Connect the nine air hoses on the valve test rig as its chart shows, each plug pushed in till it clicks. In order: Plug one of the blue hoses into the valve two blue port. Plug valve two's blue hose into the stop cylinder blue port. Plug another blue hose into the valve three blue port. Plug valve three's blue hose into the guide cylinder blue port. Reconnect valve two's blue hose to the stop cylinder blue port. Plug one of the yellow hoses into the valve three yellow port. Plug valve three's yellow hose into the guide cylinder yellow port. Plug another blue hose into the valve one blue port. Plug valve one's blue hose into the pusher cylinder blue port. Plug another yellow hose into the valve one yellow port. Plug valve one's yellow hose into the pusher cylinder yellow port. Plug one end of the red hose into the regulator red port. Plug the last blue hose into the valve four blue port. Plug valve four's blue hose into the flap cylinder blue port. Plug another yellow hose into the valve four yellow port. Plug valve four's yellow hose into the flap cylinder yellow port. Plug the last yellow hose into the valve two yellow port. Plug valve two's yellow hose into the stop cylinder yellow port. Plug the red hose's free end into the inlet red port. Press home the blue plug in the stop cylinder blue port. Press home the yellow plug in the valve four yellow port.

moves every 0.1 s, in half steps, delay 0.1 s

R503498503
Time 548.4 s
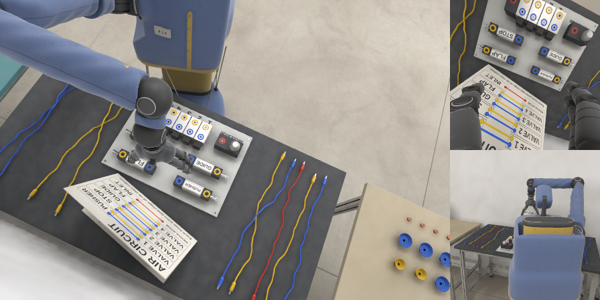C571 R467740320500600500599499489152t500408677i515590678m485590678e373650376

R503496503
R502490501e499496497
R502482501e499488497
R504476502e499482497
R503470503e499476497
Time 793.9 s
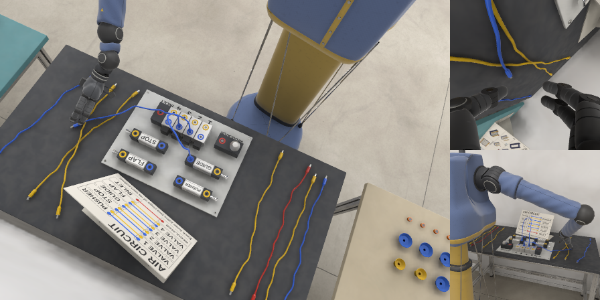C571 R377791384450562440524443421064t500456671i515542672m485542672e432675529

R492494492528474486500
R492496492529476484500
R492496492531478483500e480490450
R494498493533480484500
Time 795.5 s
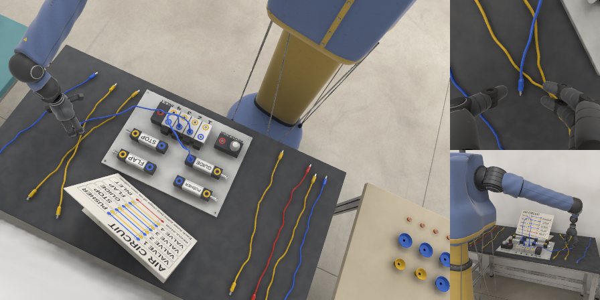C571 R373799381499600500542500409064t500456671i515542672m485542672e423678472

R502504505
hold
hold
R488500503
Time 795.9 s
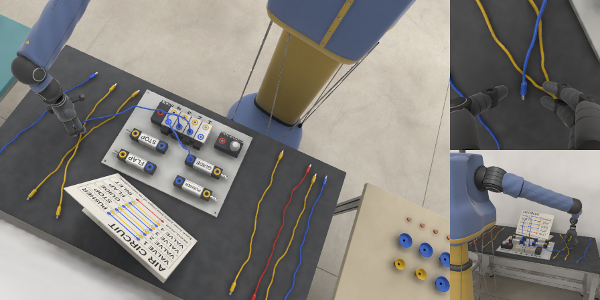C571 R373801382499600500542500409064t500456671i515542672m485542672e423679471

R470504509
R460506512500502500500
R464508509
R478512506
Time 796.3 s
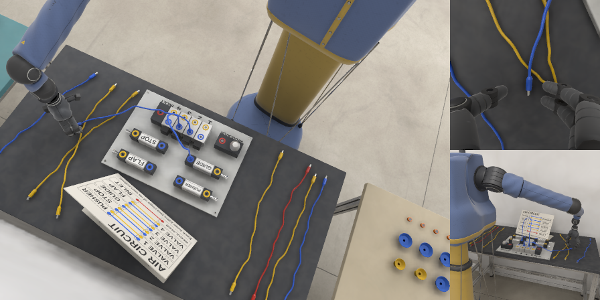C571 R366803384500600500541500409064t500456671i515542672m485542672e424679468

R494516504
R504516502
R504514500
hold
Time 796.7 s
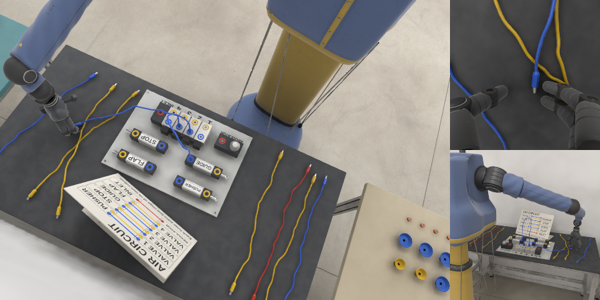C571 R364807384500600500541500409064t500456671i515542672m485542672e424681466

R506500500
R513496499
R525496497
R530496495
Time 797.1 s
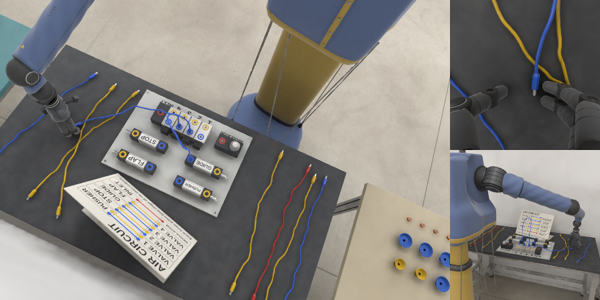C571 R365808384499600500541500409064t500456671i515542672m485542672e425682467

R532496496
R529496497
R529496497
R531496498e500500500
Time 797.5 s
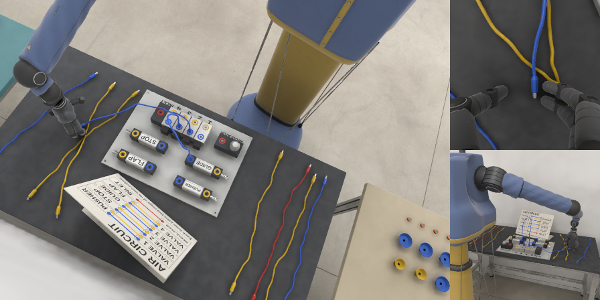C571 R371808383499600500541500409064t500456671i515542672m485542672e425682470

R531496498
R532496496
R529498497
R520496498
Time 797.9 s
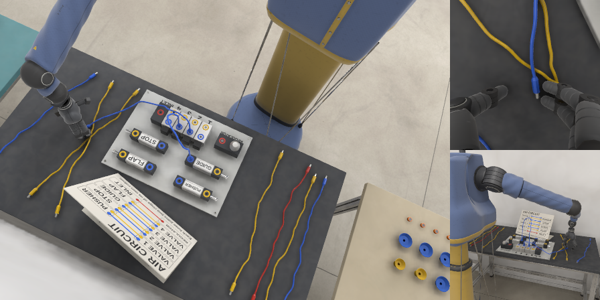C571 R377808382499600500541500409064t500456671i515542672m485542672e424682472

R509494499i500501501
R500482500
R495472502t500503498i500496494m500496494
R490470504t500509492i500488488m500488488
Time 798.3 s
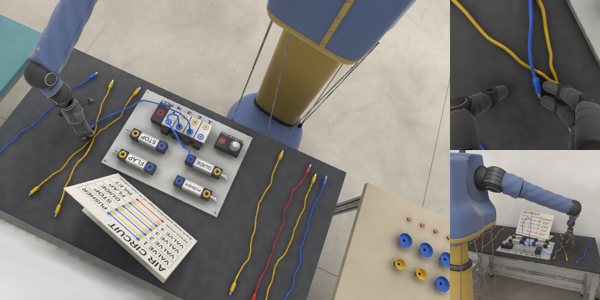C571 R378806382499600500541500409064t500456671i515543672m485542672e424680473

R485478505t500511490i500495496m500496497
R481482503t500503498i500501502m500501502
R483486504t500495502i500500497m500500497
R490492502t500501497i500498494
